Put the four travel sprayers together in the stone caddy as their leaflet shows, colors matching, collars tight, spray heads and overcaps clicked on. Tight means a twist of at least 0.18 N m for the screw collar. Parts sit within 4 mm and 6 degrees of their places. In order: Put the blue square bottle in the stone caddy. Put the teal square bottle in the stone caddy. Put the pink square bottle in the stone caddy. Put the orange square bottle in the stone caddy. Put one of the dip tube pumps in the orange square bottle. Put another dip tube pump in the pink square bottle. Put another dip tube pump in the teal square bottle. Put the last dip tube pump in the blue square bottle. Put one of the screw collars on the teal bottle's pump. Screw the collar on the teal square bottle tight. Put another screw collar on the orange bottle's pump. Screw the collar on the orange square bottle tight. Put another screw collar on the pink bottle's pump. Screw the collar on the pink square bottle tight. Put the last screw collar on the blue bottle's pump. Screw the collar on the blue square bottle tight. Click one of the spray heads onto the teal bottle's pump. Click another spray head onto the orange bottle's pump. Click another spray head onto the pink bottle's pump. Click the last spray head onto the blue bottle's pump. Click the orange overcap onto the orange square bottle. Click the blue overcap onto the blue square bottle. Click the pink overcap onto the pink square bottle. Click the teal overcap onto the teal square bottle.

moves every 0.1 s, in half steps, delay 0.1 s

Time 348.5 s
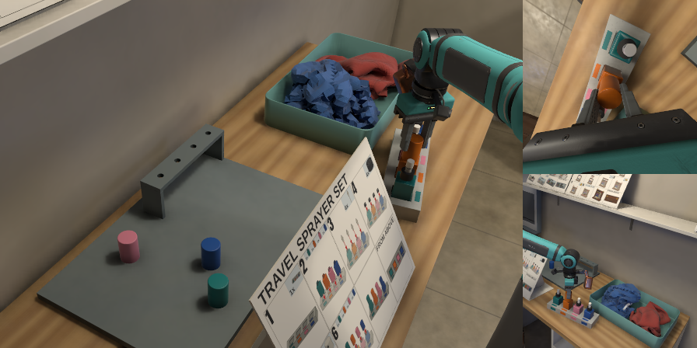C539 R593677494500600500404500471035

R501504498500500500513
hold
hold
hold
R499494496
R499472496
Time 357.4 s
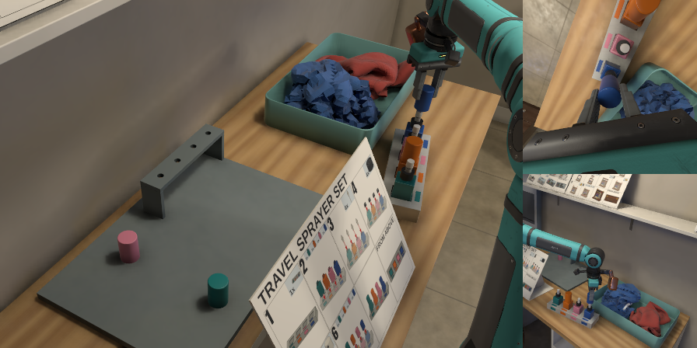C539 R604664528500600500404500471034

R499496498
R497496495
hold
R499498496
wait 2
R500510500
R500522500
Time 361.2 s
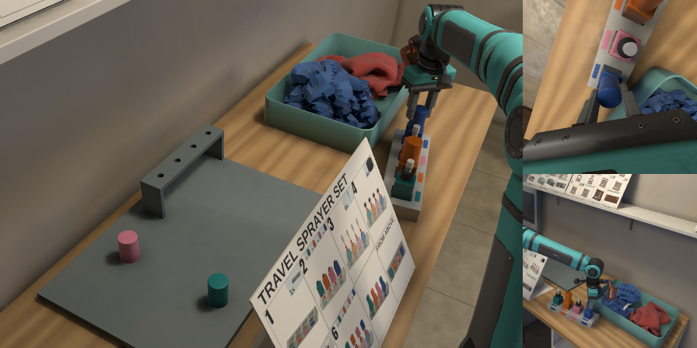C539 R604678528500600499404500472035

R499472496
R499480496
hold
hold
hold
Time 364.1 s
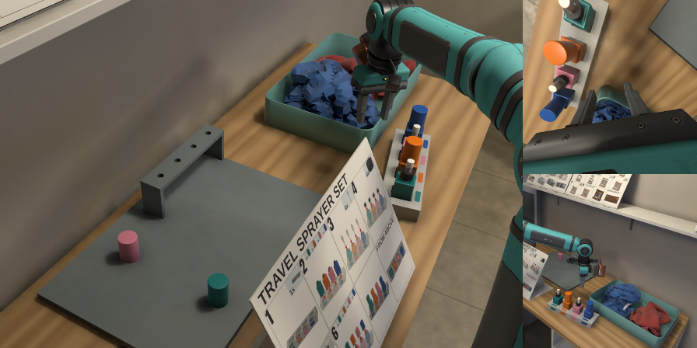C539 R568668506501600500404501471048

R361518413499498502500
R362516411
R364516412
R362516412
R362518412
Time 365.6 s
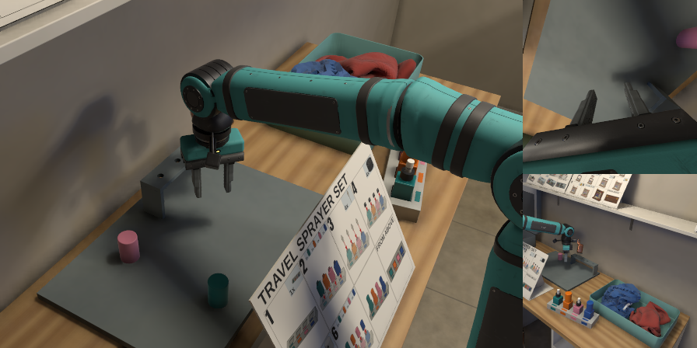C539 R482680452500600500405501468048

R364518416
R373516421
R386514430
R410512442
R434508459
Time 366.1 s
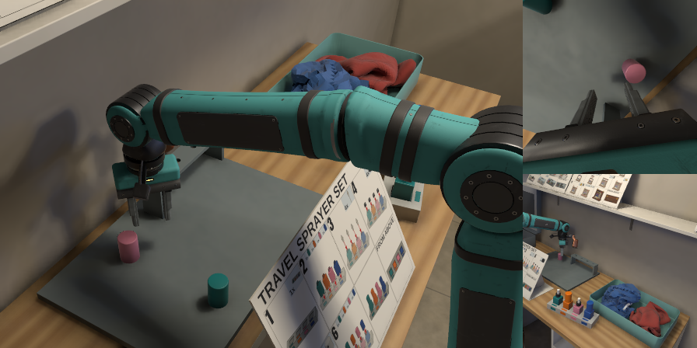C539 R455684436501600500405501468048

R462504475
hold
hold
R500498500
hold
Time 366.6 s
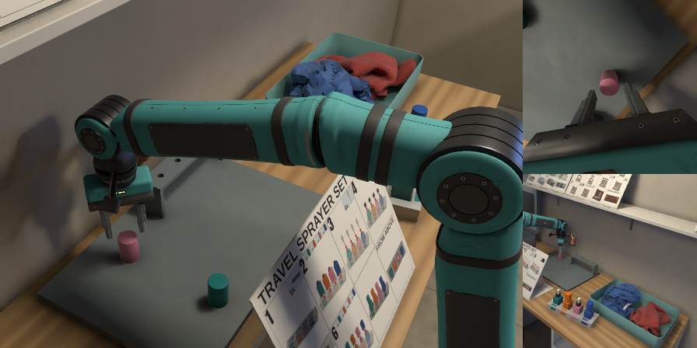C539 R446685430500600500405500468048

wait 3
R504496501
R506496502
hold
hold
R502498501
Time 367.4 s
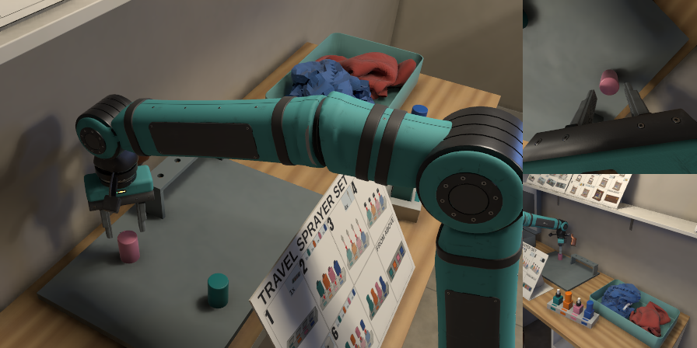C539 R446685430500600500405500468048

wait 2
R503514499
R503532497
R503540497
R503538499
R503528499
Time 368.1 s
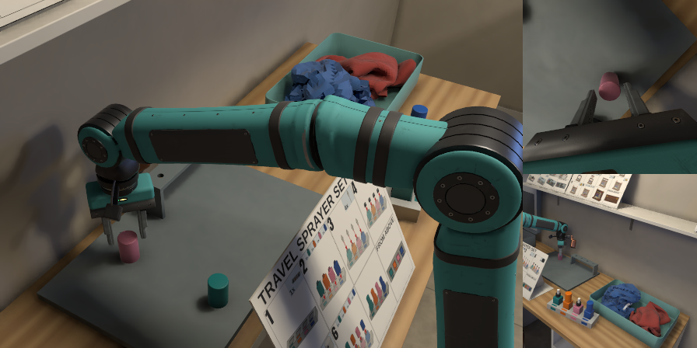C539 R446690430500600500405500468048

R502522501
R502514501
R502508501502500501479
hold
hold
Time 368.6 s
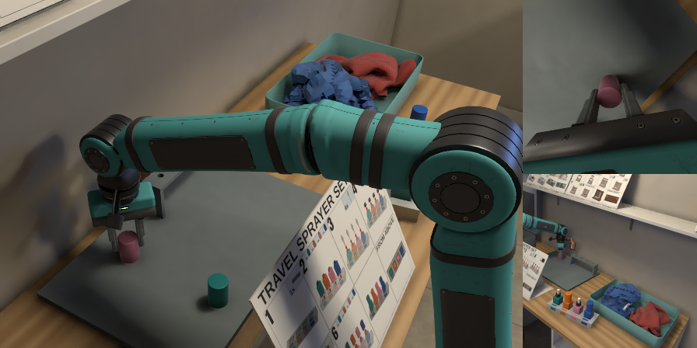C539 R446694430500600500405500468035

hold
R502496501
R508476503500500500492
R520454509
R552438526
R587440544500500500504
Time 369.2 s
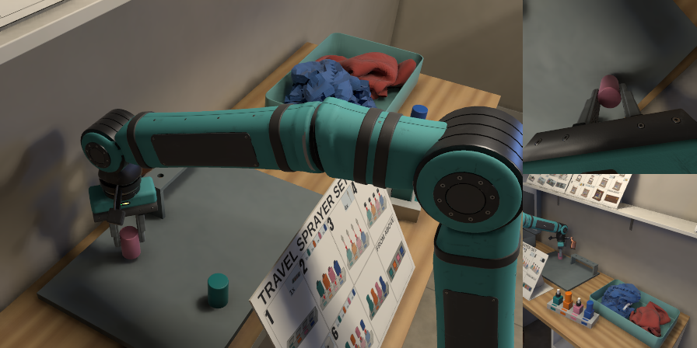C539 R448690431500600500405500468033

R617452560
R633464570
R638472572
R640476572
R642478573
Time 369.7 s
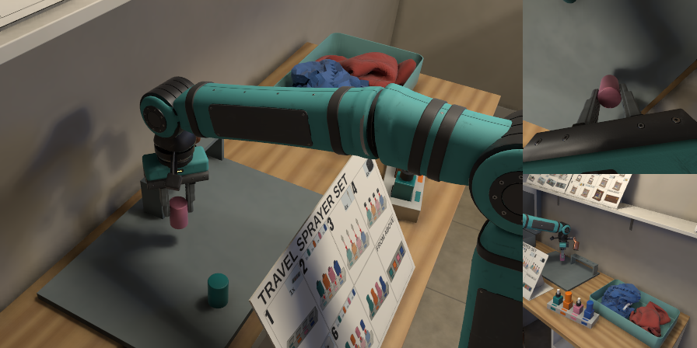C539 R472682444499600500405499468034

R642478573501502498500
R642478573
R642478573
R642478574
R642476574
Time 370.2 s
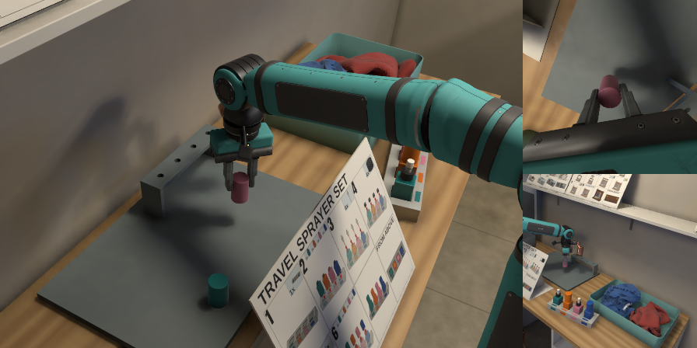C539 R501678459500600500405499469034

R642476574
R640478573
R640478573501502498500
R641478571
R642478574
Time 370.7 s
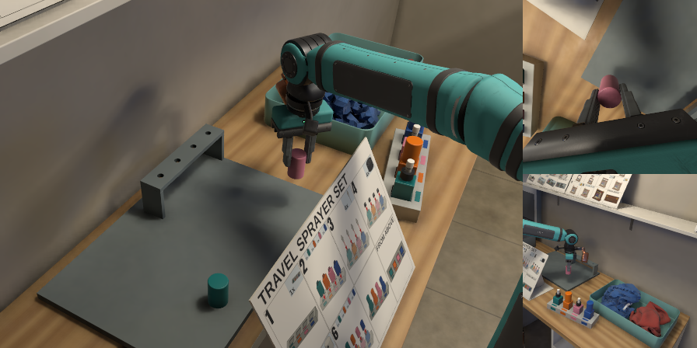C539 R530673475499600499405499470034

R643478573
R642478575
R642478574
R640478574503502499500
R641478572
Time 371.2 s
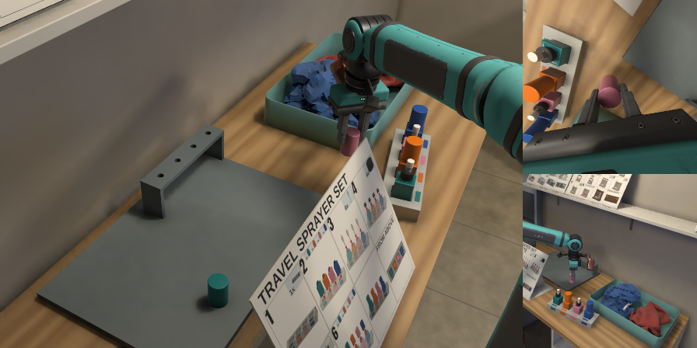C539 R559669490499600499405499470034

R641476572
R641478572501500498500
R630480569
R616482560
R592484547
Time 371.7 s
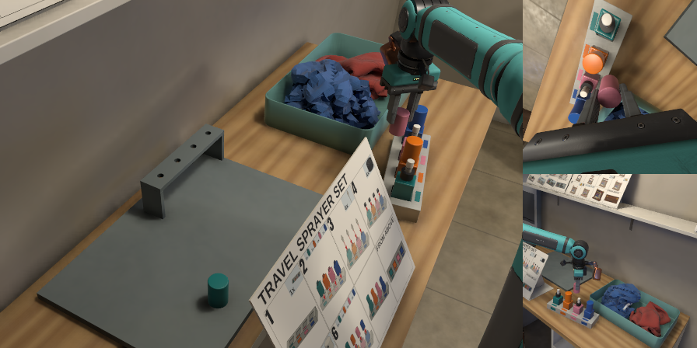C539 R587665505499600500404499471034

R569488534
R542492519
hold
hold
hold
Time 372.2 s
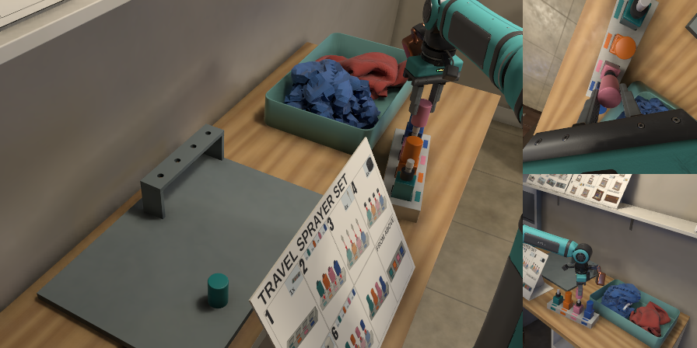C539 R599663511500600500404500471034

R501496498
hold
hold
hold
R497496495
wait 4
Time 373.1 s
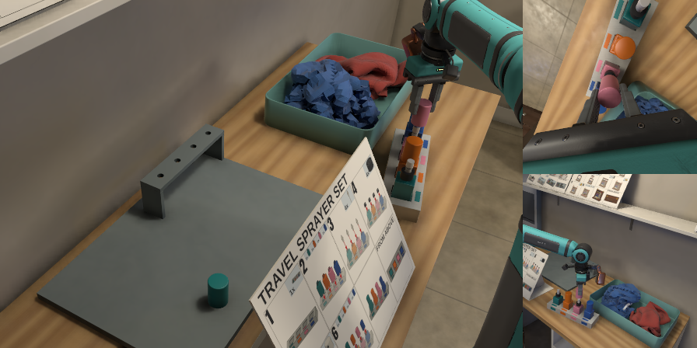C539 R598663511500600500404500471034

R501512498
R498524499
R498534499
R498536499
R501532498
R501526498
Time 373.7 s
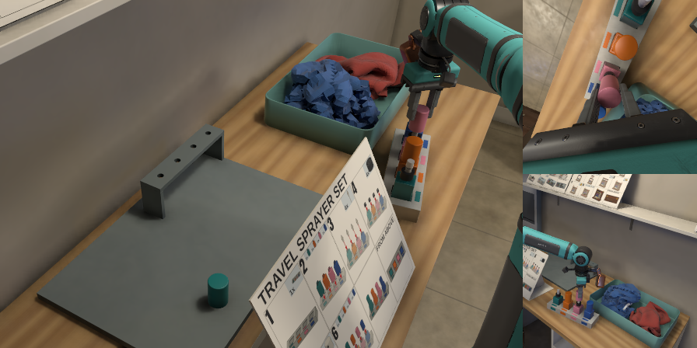C539 R598668511500600500404500471034

R501520498
R501518496500502500490
R501516496
R501514498
R501508498
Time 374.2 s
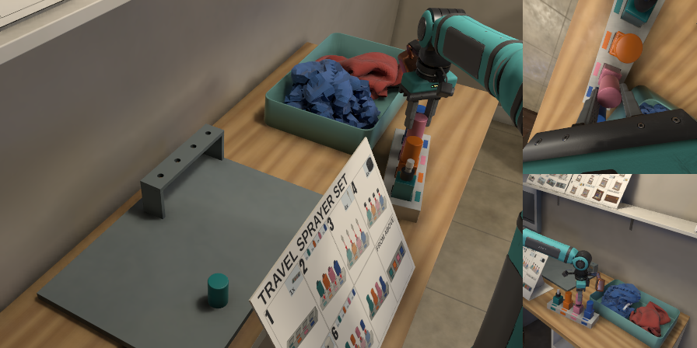C539 R598674511500600500404500471035

hold
hold
hold
R499504498
R499510498
R499518498
